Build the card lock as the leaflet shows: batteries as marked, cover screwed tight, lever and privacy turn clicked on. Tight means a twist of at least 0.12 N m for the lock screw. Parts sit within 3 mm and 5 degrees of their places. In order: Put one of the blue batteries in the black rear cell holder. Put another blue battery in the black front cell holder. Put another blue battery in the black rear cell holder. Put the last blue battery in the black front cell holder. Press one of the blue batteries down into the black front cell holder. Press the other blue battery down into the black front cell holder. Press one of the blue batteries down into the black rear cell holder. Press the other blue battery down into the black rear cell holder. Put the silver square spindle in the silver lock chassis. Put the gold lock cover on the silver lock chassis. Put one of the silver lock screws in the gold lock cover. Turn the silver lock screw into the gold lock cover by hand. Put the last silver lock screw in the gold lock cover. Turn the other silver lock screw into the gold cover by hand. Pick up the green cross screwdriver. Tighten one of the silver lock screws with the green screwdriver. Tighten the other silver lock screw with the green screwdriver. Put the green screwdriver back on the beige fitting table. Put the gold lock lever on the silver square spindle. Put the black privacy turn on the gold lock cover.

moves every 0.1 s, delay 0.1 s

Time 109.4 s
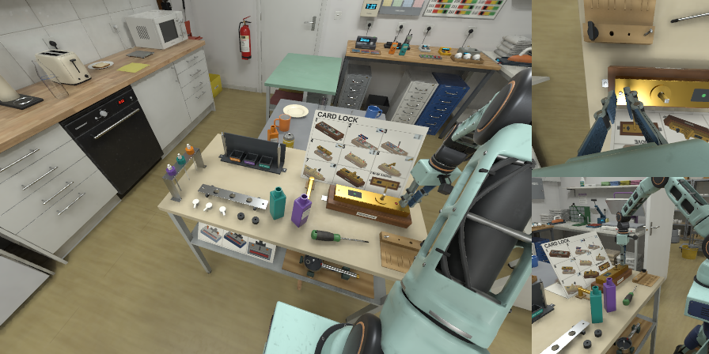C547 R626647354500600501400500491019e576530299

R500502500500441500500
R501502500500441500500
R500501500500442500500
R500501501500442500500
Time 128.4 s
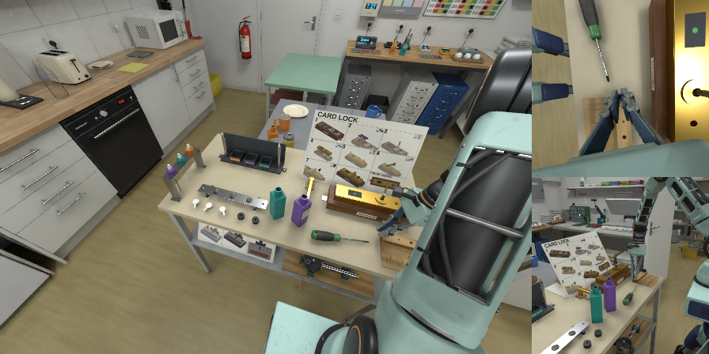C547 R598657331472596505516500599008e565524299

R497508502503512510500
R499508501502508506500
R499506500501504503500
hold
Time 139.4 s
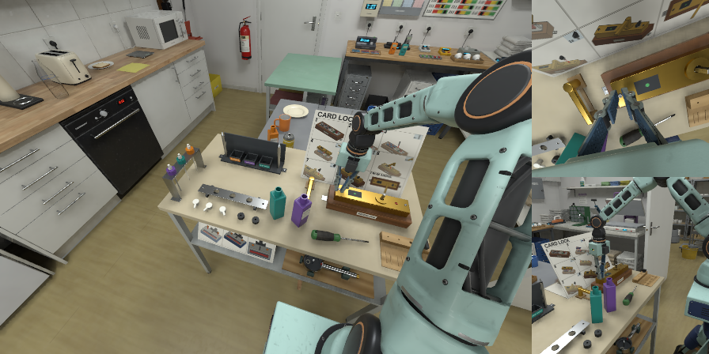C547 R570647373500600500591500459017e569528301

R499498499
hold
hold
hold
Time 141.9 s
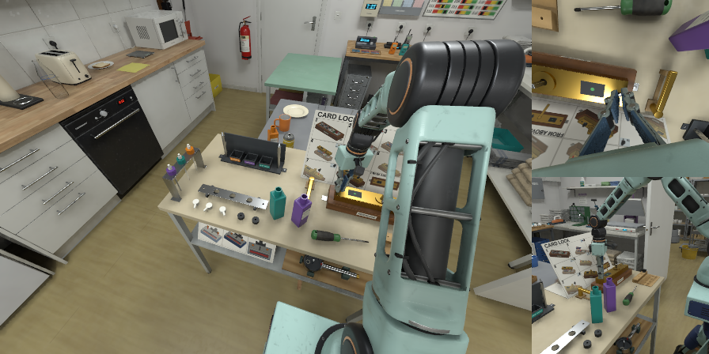C547 R569647373500600500400500500008e545525307

R500502500500559499500
R500502500499559499500
R500502500499558499500
R500502500500558499500
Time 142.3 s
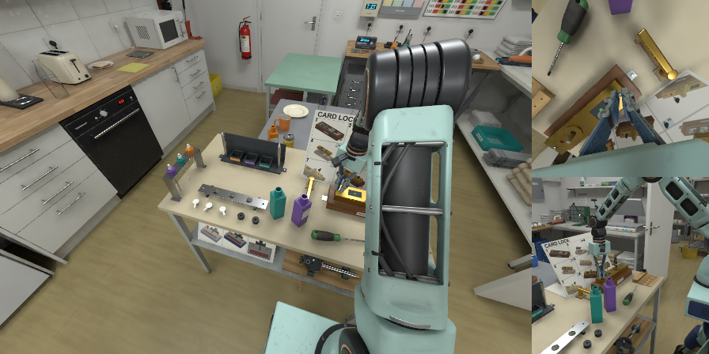C547 R569647373500600500430500571008e537527309

R500502499500558499500
R501502499500559499500
R501502499500559499500
R501502499500558499500
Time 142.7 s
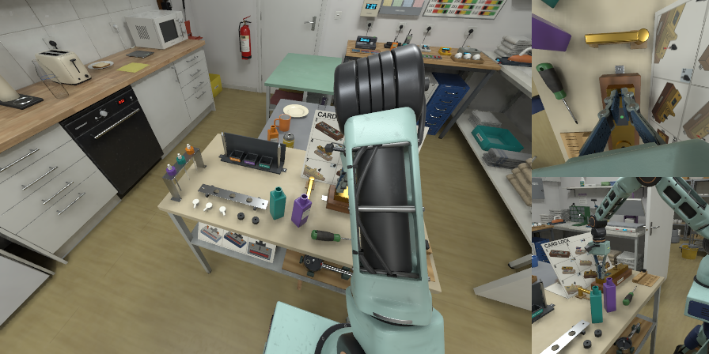C547 R569647373500600500511500599008e529529311

R501502499499559499500
R501502499499559499500
R501502499500559499500e479514507
R501502499500545499500
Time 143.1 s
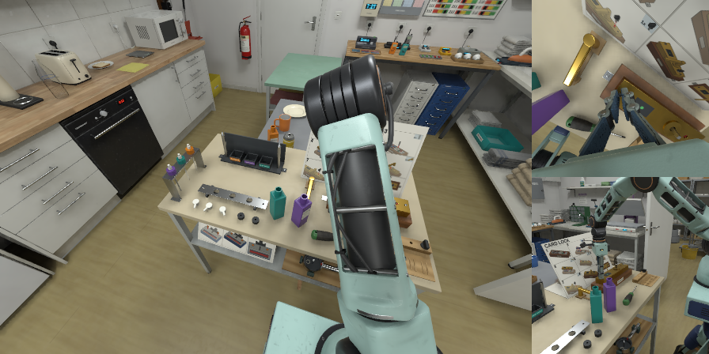C547 R569647373500600500585500553008e522533313

R501502499499521499500
hold
hold
R501502499500500500515
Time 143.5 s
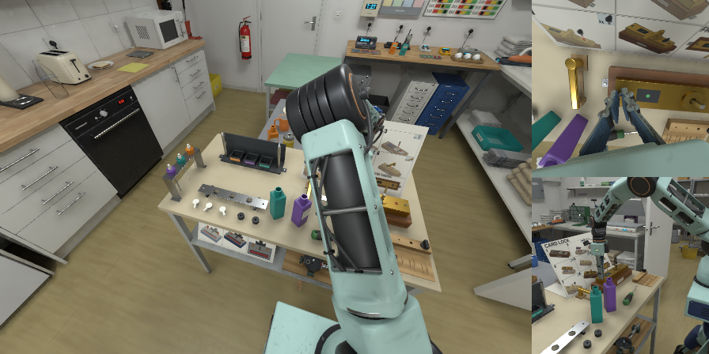C547 R569647373500600500600500503008e517536315

R501502499500500500511
hold
hold
R499502500499495500500
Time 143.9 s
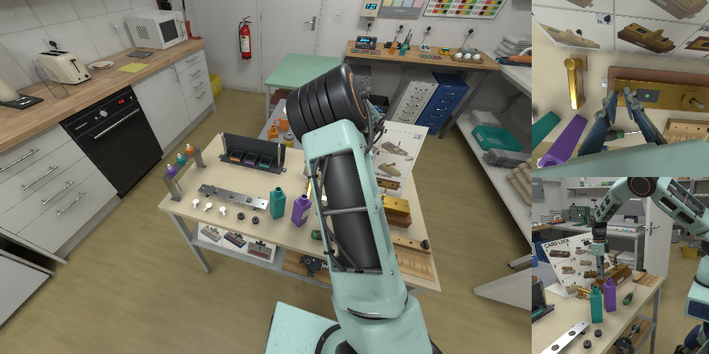C547 R569647373500600500600500503018e517536315

R499502500499474500500
R499502501500452500500
R498502501500443501500
R498502501500440501500
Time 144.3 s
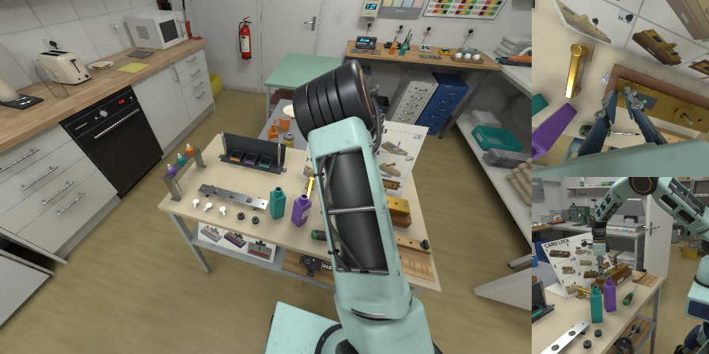C547 R569647373501600500592499539019e520534314

R499502500500440501500
R498502500499440501500
R498502500499441500500
R498502499500441500500e514494496
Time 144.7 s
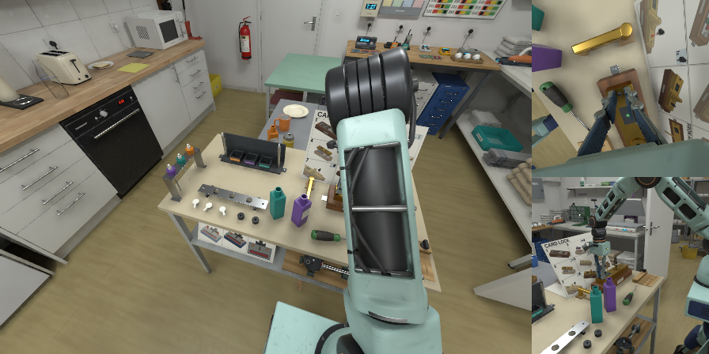C547 R569647373500600500537500593019e529529311

R498502499500440501500
R498502499499441501500
R499502500499441500500
R499502500499441500500
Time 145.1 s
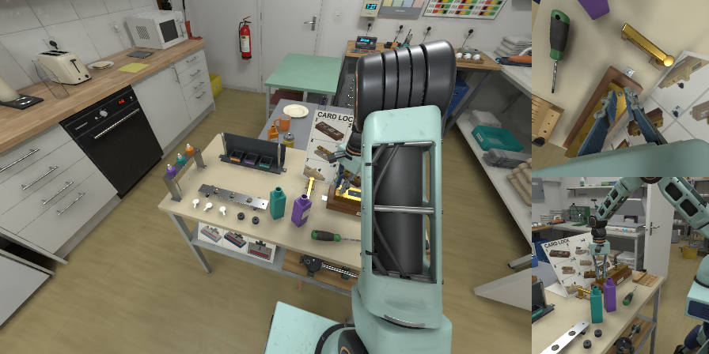C547 R569647373501600500441500581019e536527309

R499501499499441501500
R500501498499442501500
R501501499500442501500
R500501501500442501500
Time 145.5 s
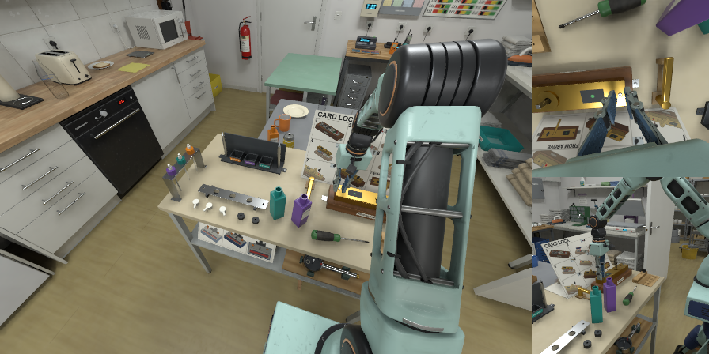C547 R569647373501600500400501504019e544525307

R500501501500441500500
R499501501500441500500
R499501501500442501500e515501497
R501501500500441501500
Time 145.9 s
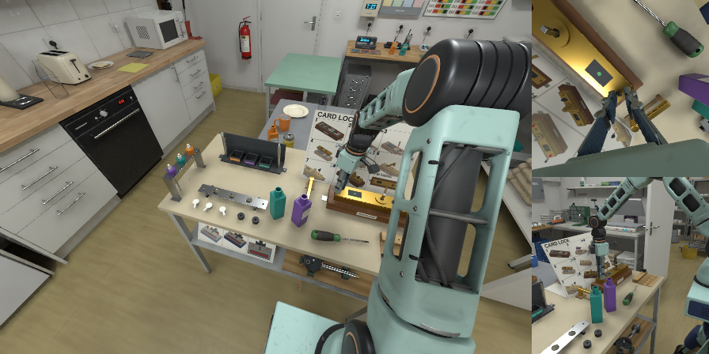C547 R569647373501600500434501425019e552525305

R500501500500442500500
R500501500500441500500
R500501500500442500500
R500501500500442500500
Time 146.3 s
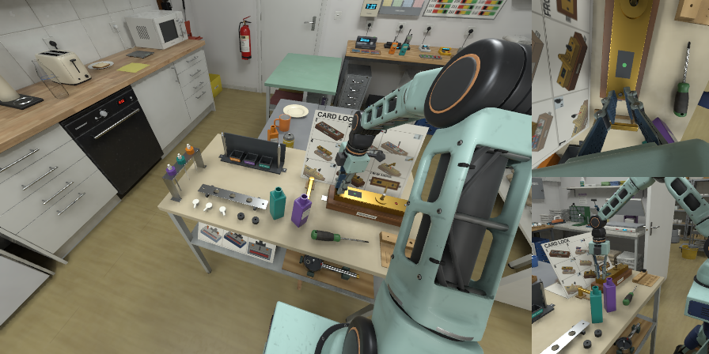C547 R569647373501600500518500402019e559525303

R500500499500441500500
R500500500500445500500
R501500500500467500500
hold
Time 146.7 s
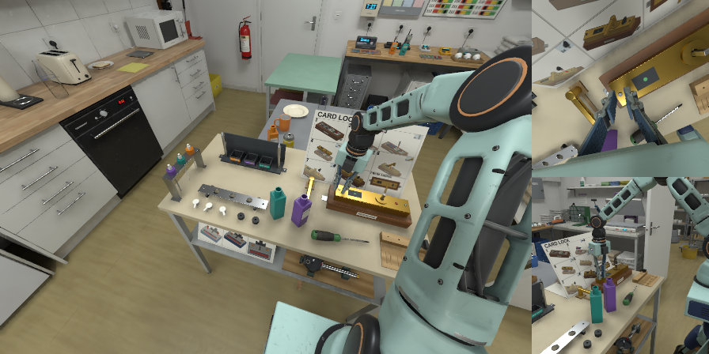C547 R569647373501600500587499451019e567527301

hold
R500500500500500500500
hold
R500500500500500500481
hold
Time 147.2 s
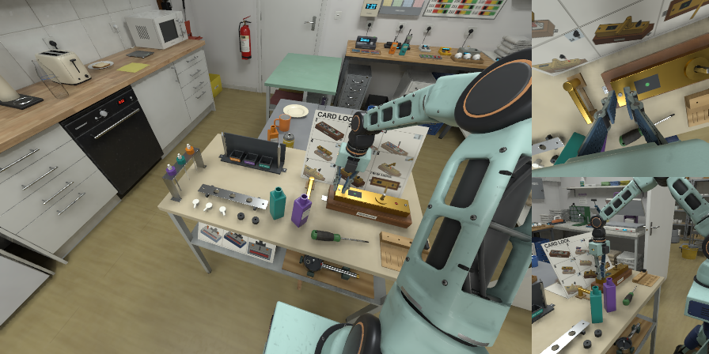C547 R569647373501600500592499460019e568527301

hold
hold
hold
hold
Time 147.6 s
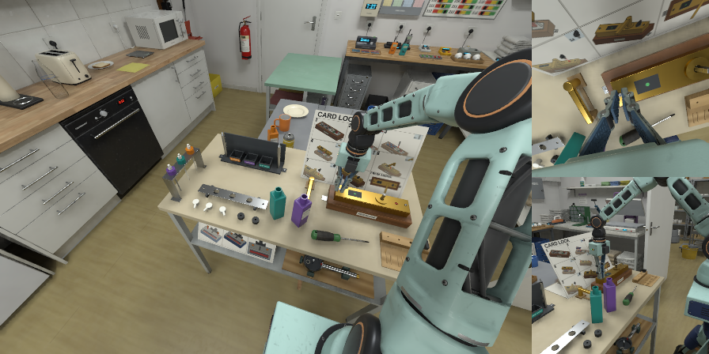C547 R569647373501600500592499460008e568527300

R500500500500504500500
R500500500500525500500
R500500500500547500500
R500500500500557500500
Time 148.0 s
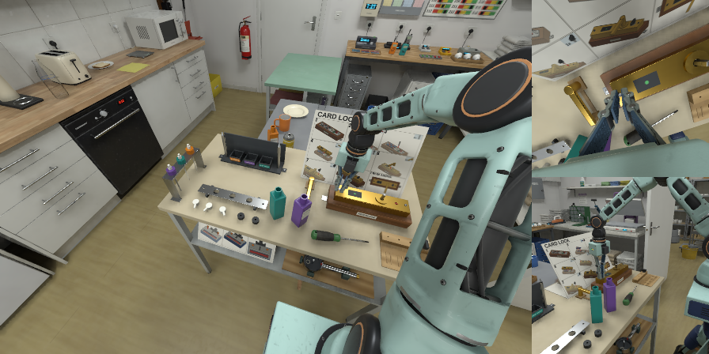C547 R569647373501600500584500445008e567527301

R500501500499559500500e479497506
R500501500499558500500
R500501500500557499500
R500501500500558499500
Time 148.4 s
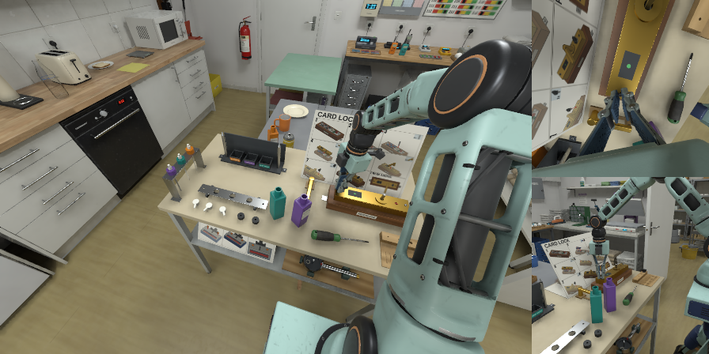C547 R569647373500600500511500401008e559525303

R500501500500559500500
R500501500500558500500
R500501500499558499500
R500501500499559499500
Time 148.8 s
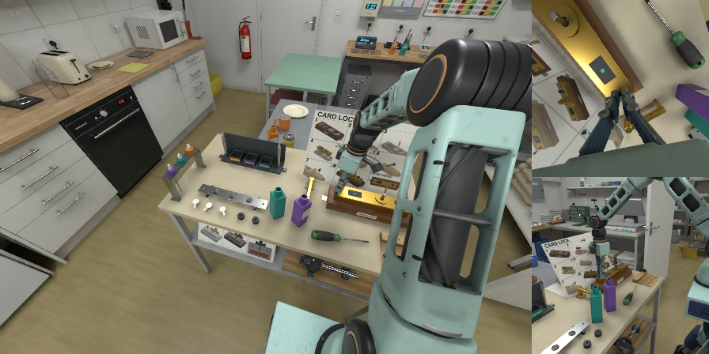C547 R569647373500600501429500429008e551524305

R500501500500559500500
R500501500500559500500
R500501500500559499500
R500501500500559499500e478504506
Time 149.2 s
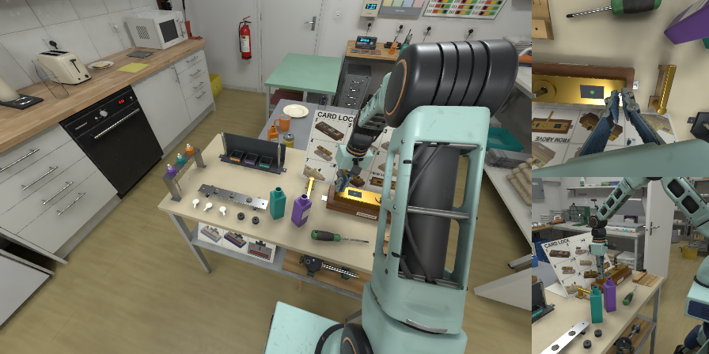C547 R569647373500600500401500511008e544525307

R500501500500559499500
R500501500500558499500
R500501500500558500500
R500501500500559500500
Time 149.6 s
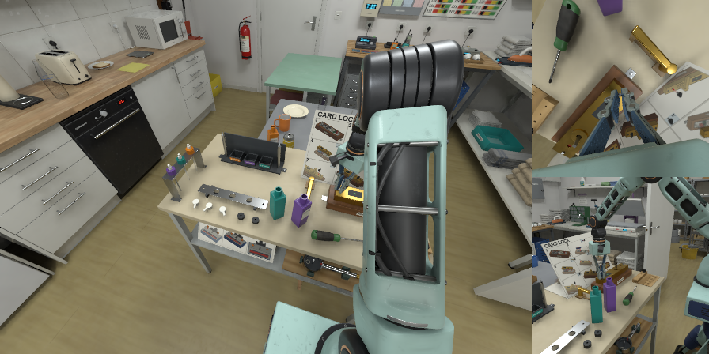C547 R569647373500600500447500585008e535527309

R500501500500559499500
R500501500500558499500
R500501500500559499500
R500501500500559499500
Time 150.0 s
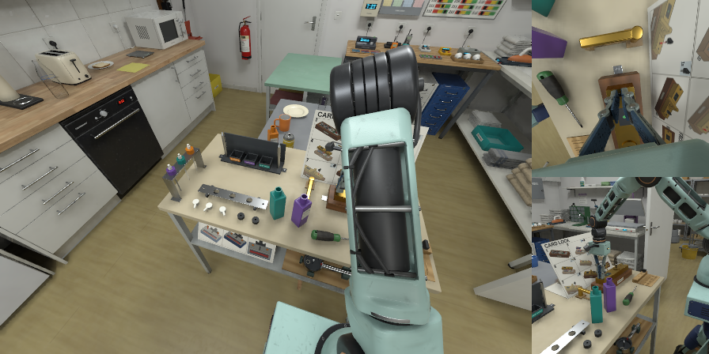C547 R569647373500600500533500595008e528530311

R500501500500559499500
R500501500500558500500e480514507
R500501500500555499500
R500501500499533499500
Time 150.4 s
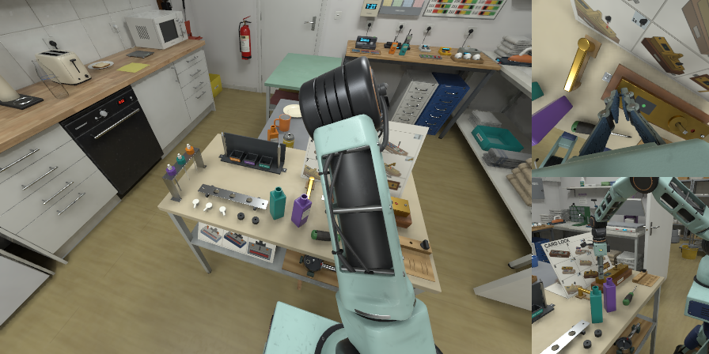C547 R569647373500600501594500533008e520534314

R500501500499511500500
R500501500500502500500
hold
hold
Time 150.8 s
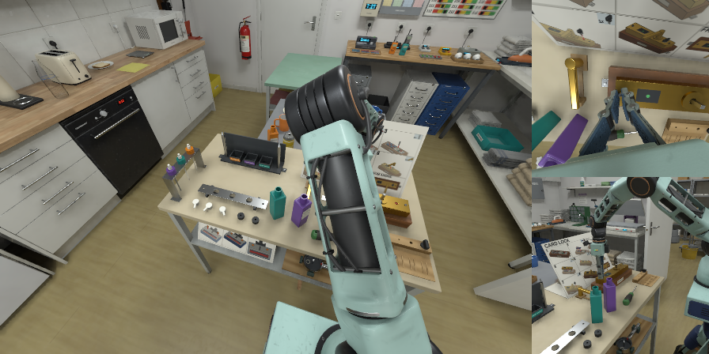C547 R569647373500600500600500504008e517536315

R500501500500500500514
R500501500500500500511
hold
hold
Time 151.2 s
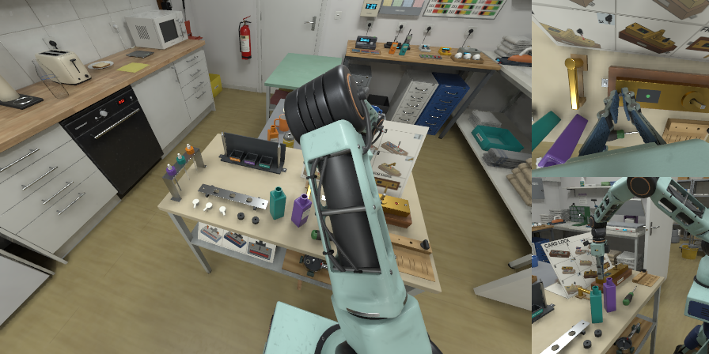C547 R569647373500600500600500503014e517536315

R500502500500496500500
R500502500500475500500
R500502500500452500500
R501502499499442500500
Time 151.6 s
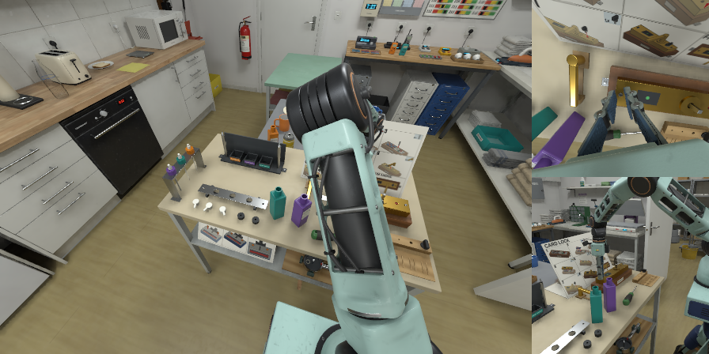C547 R569647373501600500598499519019e518535314

R501502499499441501500
R500502499500441501500
R498502500500440501500
R498502500499441501500
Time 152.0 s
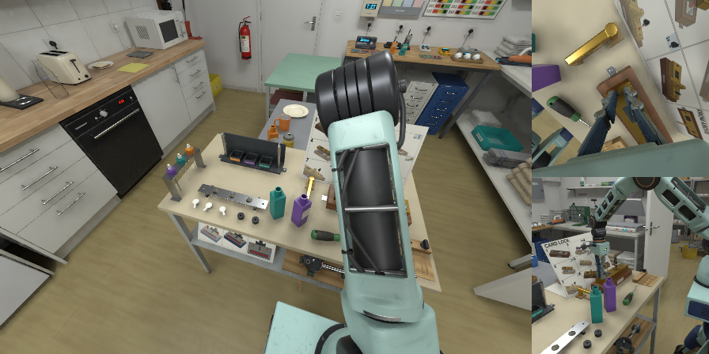C547 R569647373501600500548499588019e526530312

R499502500499441501500
R498502499500440501500e515494496
R498501499500440501500
R498501499500441500500
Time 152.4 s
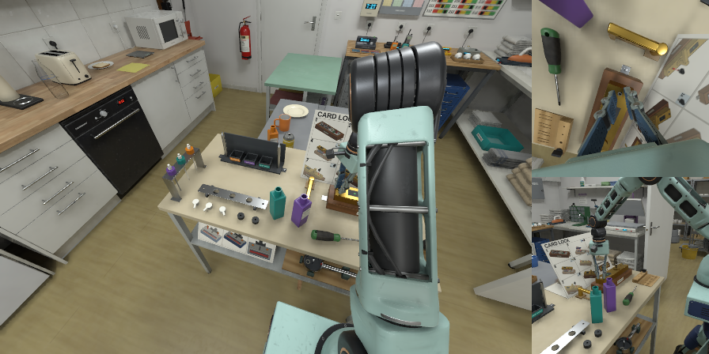C547 R569647373500600500461500592019e534527310

R500501500500442500500
R499501499499442500500
R500501501500441500500
R500501501500441501500
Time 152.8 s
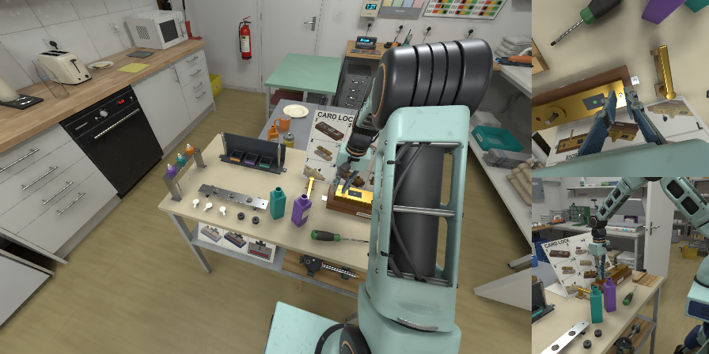C547 R569647373501600500404501526019e542525307

R501501500499442501500
R501501500499442500500
R500501500500441500500
R499501500500441501500
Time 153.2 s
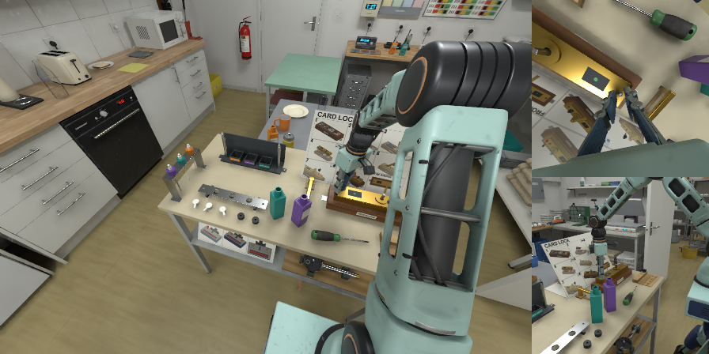C547 R569647373500600500413500451019e550525306

R499501500500441501500
R500501500500441500500e514501496
R500500500500441500500
R499500500500442500500
